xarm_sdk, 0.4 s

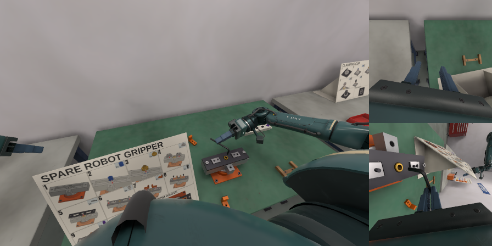R 391 -266 1003, -3 90 -44, -26 42 87, 5. L 467 376 1104, 47 -15 -87, -30 -95 1, 48. Base. Head -17 43. Camera 109 -24 1427, 70 -22 -68, -29 -96 0
right.set_servo_cartesian([390.8, -266.3, 1002.9, 116.6, 12.6, -171.9])
right.set_gripper_position(41)
left.set_servo_cartesian([466.8, 375.7, 1104.0, 179.5, -29.5, -17.0])
left.set_gripper_position(368)
base.move(0.0, 0.0, 0.0)
head.move(-17.1, 42.9)

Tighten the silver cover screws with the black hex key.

right.set_servo_cartesian([391.1, -345.7, 1002.6, 116.8, 12.0, -174.8])
right.set_gripper_position(0)
